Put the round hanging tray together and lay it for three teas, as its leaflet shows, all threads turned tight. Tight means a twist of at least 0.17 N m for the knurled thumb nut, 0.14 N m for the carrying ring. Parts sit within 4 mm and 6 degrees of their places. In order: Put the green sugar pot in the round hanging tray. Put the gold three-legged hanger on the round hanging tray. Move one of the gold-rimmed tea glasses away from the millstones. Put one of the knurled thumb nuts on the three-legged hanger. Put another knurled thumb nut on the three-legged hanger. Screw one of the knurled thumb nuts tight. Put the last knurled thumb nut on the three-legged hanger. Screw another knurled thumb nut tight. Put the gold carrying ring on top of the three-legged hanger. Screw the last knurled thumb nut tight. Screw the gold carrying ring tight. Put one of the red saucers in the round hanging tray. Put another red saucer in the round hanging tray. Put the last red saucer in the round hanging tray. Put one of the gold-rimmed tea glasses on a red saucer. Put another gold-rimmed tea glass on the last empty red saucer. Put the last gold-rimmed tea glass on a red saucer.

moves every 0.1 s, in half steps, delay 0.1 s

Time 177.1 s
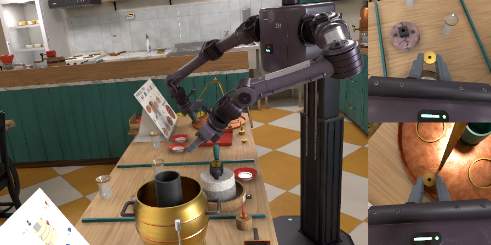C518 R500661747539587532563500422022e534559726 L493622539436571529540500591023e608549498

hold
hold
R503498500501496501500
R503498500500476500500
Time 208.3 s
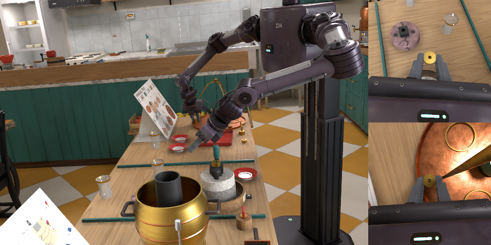C518 R501661747517587546594500465022e542551736 L494622539435571529540500592023e608549498

R500498497500576500500
R500498494500560500510
R501498496500534500509
hold
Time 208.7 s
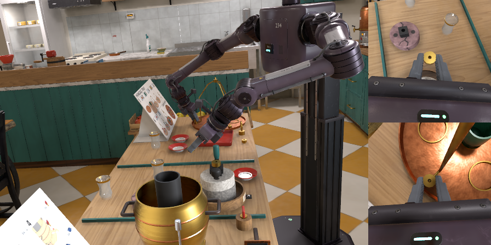C518 R501661747538587532565500424022e534559727 L494622539436571529540500591023e608548498

hold
hold
R501498499
R501498499500496500500
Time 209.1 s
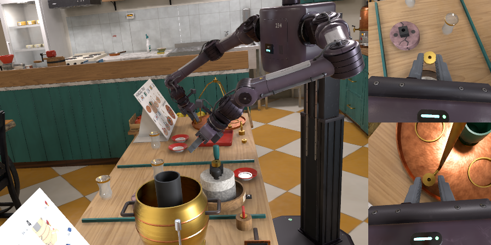C518 R500661747539587531564500423031e534560726 L494622539435571529540500592023e608548498

R503498500501478501500
R504498501501454501500
R506498503500430500500
R504496501499416501500
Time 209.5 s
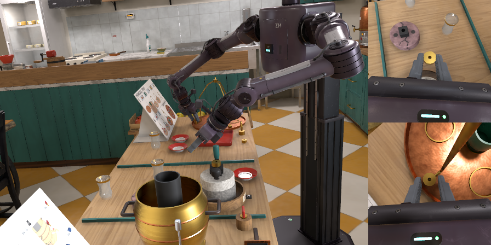C518 R500662747530587540581500441031e536558729 L494622539436571529540500591023e608548498

R504496501499424501500
R504498501501442501485
R503500500500468500500
R501498499500490500500
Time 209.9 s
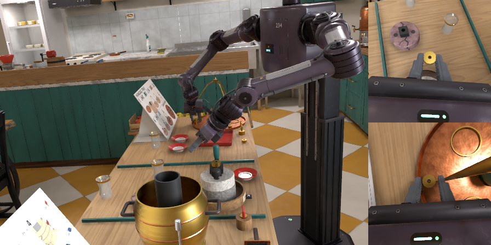C518 R501661747506587550599500488031e543549737 L494622539435571529540500592023e608548498

R501498499
hold
hold
R501498499500504500491
R501498499499524501500
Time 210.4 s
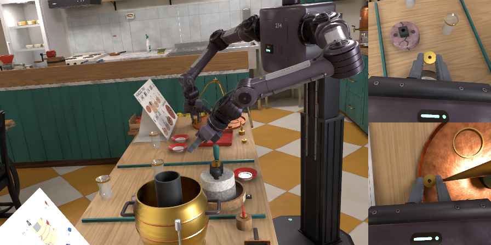C518 R501661747505587550599500490023e544548738 L494622539436571529540500591023e608548498

R501498499499548501500
R500498497500570500500
R500498497500582500500
R500498497500576500500
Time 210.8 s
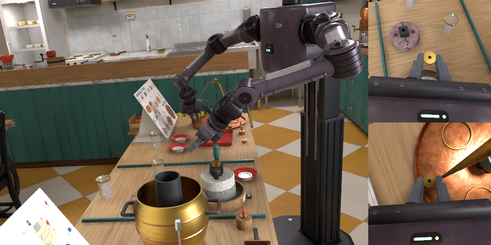C518 R501661747521587545590500457022e540554733 L494622539435571529540500592023e608548498

R498498496499560501510
R498498496500532503509
hold
R501498499500500500500
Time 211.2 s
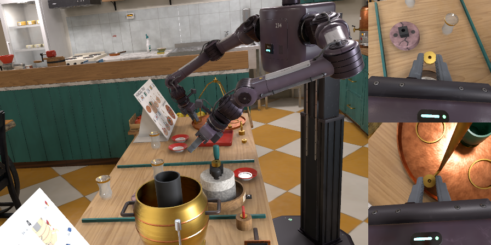C518 R500661747539587531563500423028e534560726 L494622539436571529540500591023e608548498

R504496501500500500500
hold
R503498500
hold
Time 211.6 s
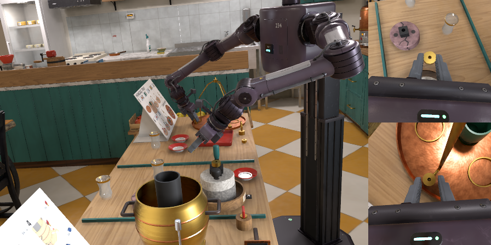C518 R500661747539587531563500423031e534560726 L494622539435571529540500592023e608548498

hold
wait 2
R503498500500476500500
R504498501501450501500
R506498503501428501500
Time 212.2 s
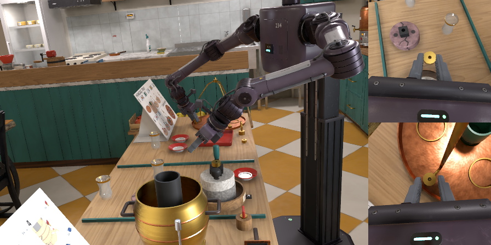C518 R500662747536587534569500427031e535560727 L494622539436571529540500592023e608548498

R506496503500416500500
R504496498500424500500
R504498498500442500485
R501500499500468500500
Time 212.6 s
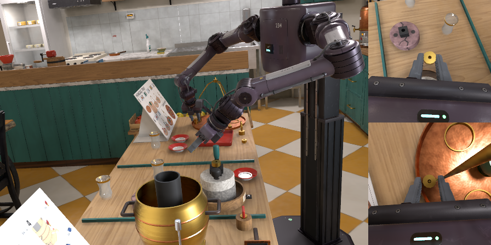C518 R501661747512587549597500476031e542551736 L494622539435571529540500591023e608548498

R501498499
hold
hold
hold
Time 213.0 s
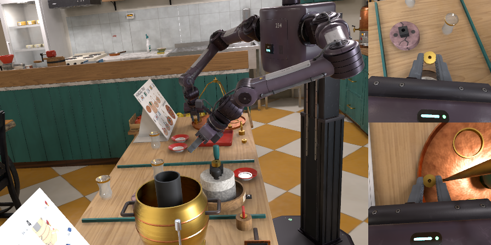C518 R501661747505586550600500490023e544548738 L494622539436571529540500592023e608549498

R503498500500504500491
R503498500500524500500
R501498499500548500500e474528476
R501498499499570501500
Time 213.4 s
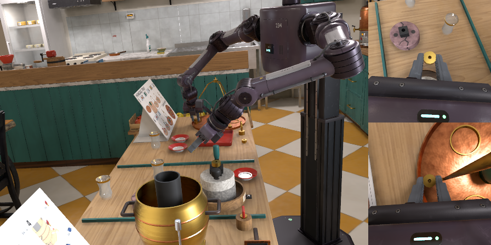C518 R501661747511586549597500477022e543550737 L494622539435571529540500592023e608548498

R500498497499582501500
R500498497500576500500
R500498497501560501510
R500498497500534503509
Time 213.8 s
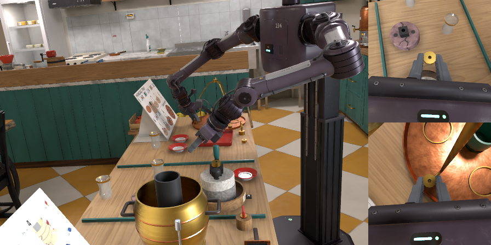C518 R501661747536586535570500429022e536558729 L494622539436571529540500591023e608549498

hold
hold
hold
hold
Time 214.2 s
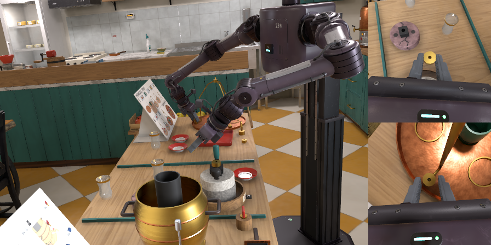C518 R500661747538587531563500422032e534560726 L494622539435571529540500592023e608549498

R503498500500496500500
R503498500500476500500
R504498501500452500500
R506496503501430501500
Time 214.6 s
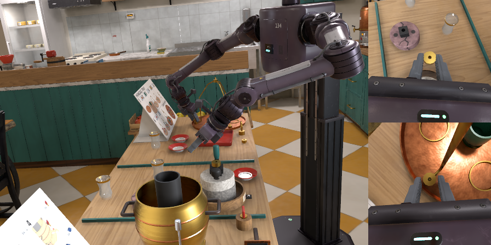C518 R500662747534587536573500431031e535559727 L494622539436571529540500592023e608549498

R504496501501416501500
R506498500500424500500
R503498500500442500485
R501498499500468500500
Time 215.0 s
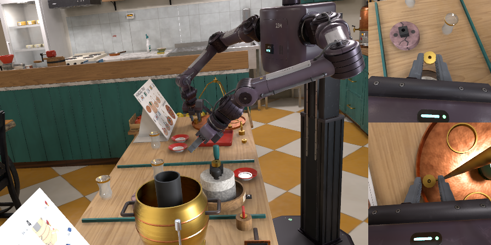C518 R501661747509586549598500481031e542551736 L494622539435571529540500592023e608549498

R501498499500490500500
hold
hold
hold
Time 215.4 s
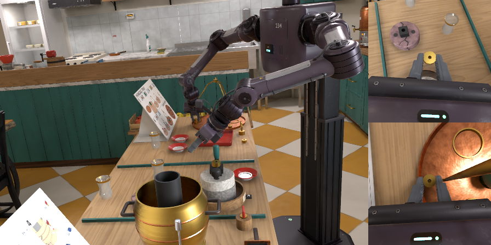C518 R501661747505586550600500490023e544548738 L494622539436571529540500592023e608549498

R503498500500504500500
R503498500500524500491
R501498499500548500500
R501498499499570501500e465540465
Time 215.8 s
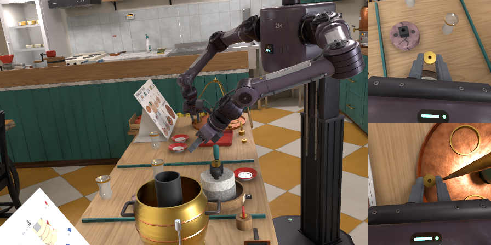C518 R501661747511586549597500477022e543550737 L494622539435571529540500592023e608549498

R500498497499582501500
R500498497501576501500
R500498497501560501510
R500498497500534503509
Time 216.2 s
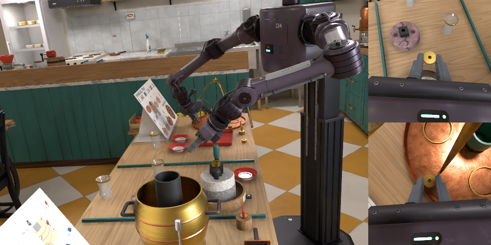C518 R501661747536586535570500429022e536558729 L494622539436571529540500591023e608549498

hold
hold
R503498500500496500500
R503498500500476500500
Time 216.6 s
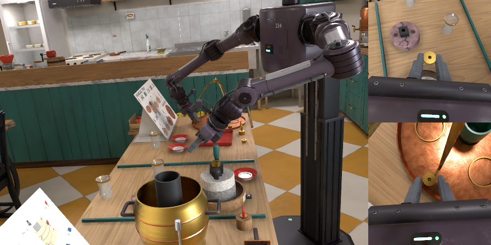C518 R500661747538587532564500423031e534560726 L494622539435571529540500592023e608549498

R504498501500452500500
R506498503501430501500
R504498501501416501500
R504496498500424500500
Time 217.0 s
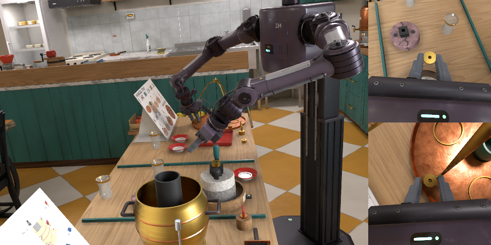C518 R500662747522587545589500455031e538556732 L494622539436571529540500591023e608549498

R503496500500442500485
R501498499500468500500
R501500499500490500500
hold
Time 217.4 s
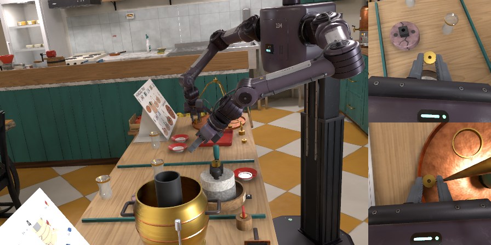C518 R501661747505586550600500490023e544548738 L494622539435571529540500592023e608549498

hold
hold
R503500500500504500491
R503500500499524501500
R501500499499548501500
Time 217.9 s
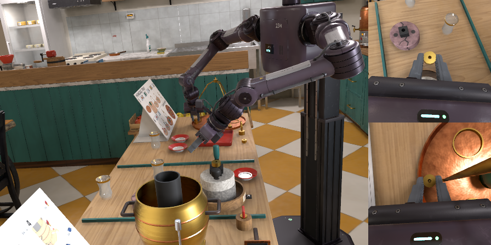C518 R501661747505586550599500489022e544549738 L494622539435571529540500592023e608549498

R500500500500570500500e462538462
R499500499500584500500
R500500497499576501500
R500500497500560503510
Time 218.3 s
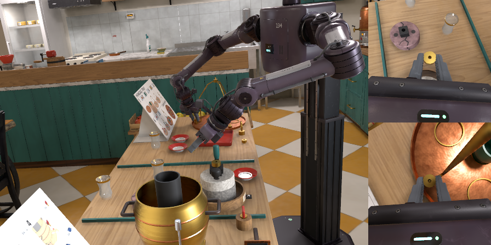C518 R501661747529586542582500443022e537556731 L494622539435571529540500592023e608549498

R500500497500534503509
hold
hold
R500498497500500500500
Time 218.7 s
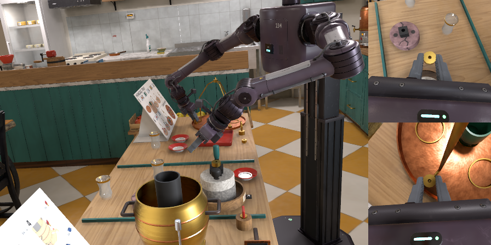C518 R501661747539587532563500423026e534560726 L494622539435571529540500591023e608549498

hold
hold
hold
hold
hold
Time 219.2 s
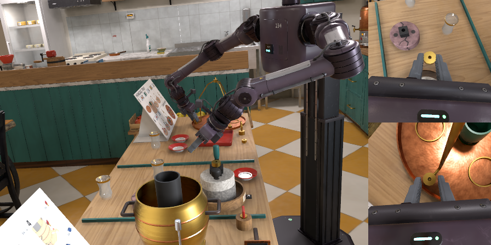C518 R500661747539586532563500423031e533560725 L494622539435571529540500592023e608549498

R506498500
hold
hold
hold
R501498499499476501500
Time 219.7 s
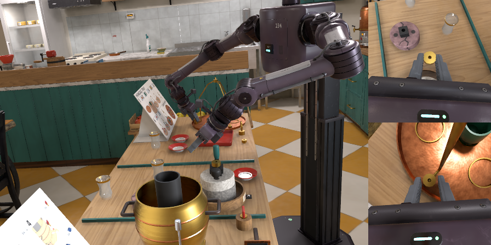C518 R500661747539586532563500423031e534560726 L494622539435571529540500592023e608549498

R501498499500450503500
R503498500501430501500
R504498501500418500500
R504498501500424500500
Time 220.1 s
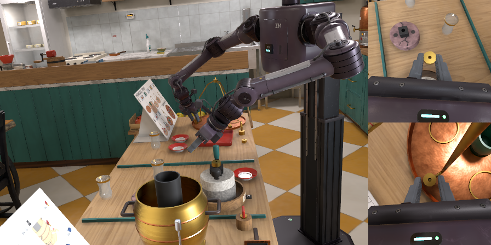C518 R500661747526587543585500448031e538555732 L494622539436571529540500591023e608549498

R503496500500440500485
R501498499500466500500
hold
hold
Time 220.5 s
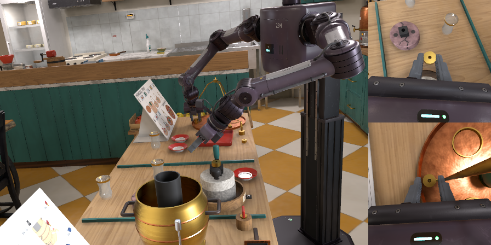C518 R501661747505587550599500490031e544548738 L494622539435571529540500592023e608549498

hold
hold
R501498499500504500500
R501498499499520501491
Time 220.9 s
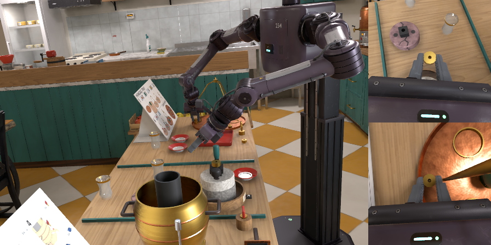C518 R501661747505587550599500490023e544548738 L494622539436571529540500591023e608549498

R501498499499540501500
R501498499500558500500
R500498497501570501500
R500498497501564501500
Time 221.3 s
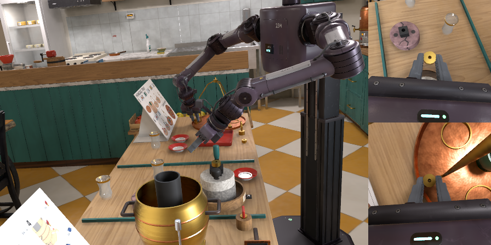C518 R501661747522587545590500457022e540553734 L494622539435571529540500592023e608549498

R500498497499550501510
R500498497500530503509
hold
hold
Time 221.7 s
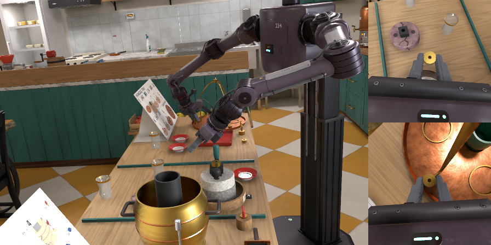C518 R500662747534587536573500432032e536558729 L494622539436571529540500591023e608549498

R504496498500500500500
hold
hold
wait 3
R501498501500482500500
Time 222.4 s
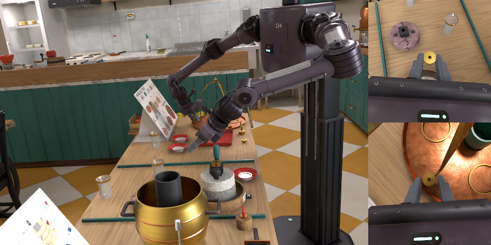C518 R500661747534587536573500431031e536558728 L494622539436571529540500592023e608549498

R501498501500464500500
R504498501500450500500
R504498501500440500500
R503498500501444501500
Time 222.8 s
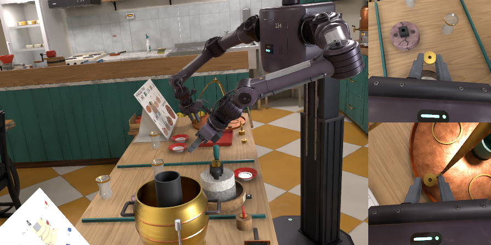C518 R500661747525587543587500451031e539555732 L494622539436571529540500591023e608549498

R503498500501458501481
R503498500500478500500
hold
R501500499499498501500
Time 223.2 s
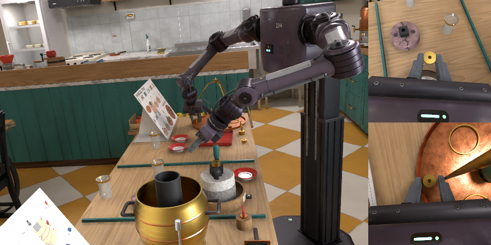C518 R500661747510586550598500481028e543550736 L494622539435571529540500592023e608549498

hold
hold
R501500499500502500500
R501500499500512500500
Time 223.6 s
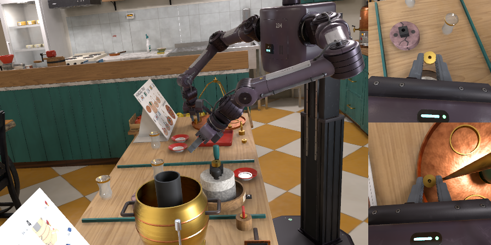C518 R500661747509587549598500482024e543550737 L494622539435571529540500591023e608549498

R501500499500524500500
R501500499499534501500
R501500499499540501500
R501500499500538500500e474516476
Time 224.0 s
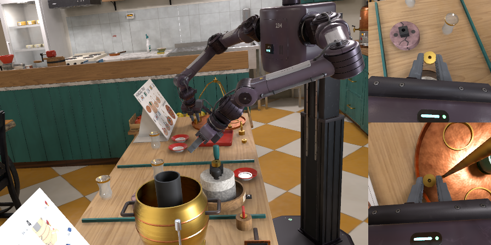C518 R500661747518587546593500464024e541553735 L494622539435571529540500592023e608549498

R501498499500530500500
R501498499500516503500
hold
R501498501500502500500
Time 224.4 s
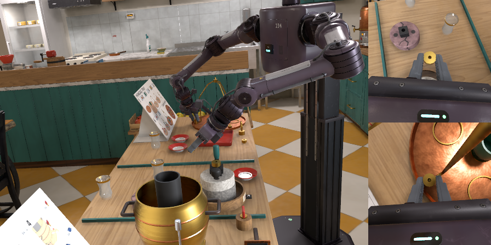C518 R500661747526587543585500448023e538555732 L494622539436571529540500591023e608549498

hold
hold
R501498499501510501500
R500498500501522501500
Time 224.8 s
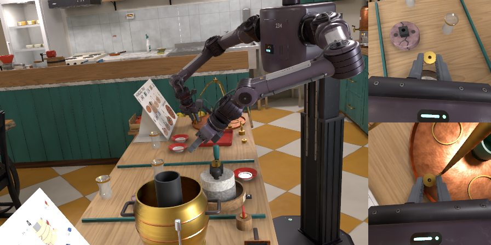C518 R500661747527587542584500446023e537555731 L494622539435571529540500592023e608549498

R501498499500532500500
R500498497500538500500
R501498499500536500500
R500498500501530501510
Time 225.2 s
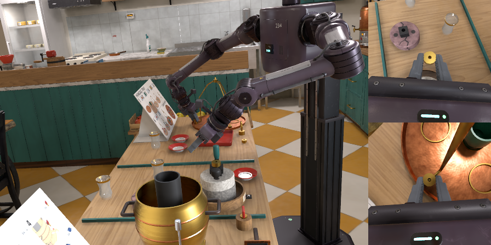C518 R500661747537586535569500428023e534558727 L494622539435571529540500592023e608549498

R500498500500518503508
hold
R501498499
hold
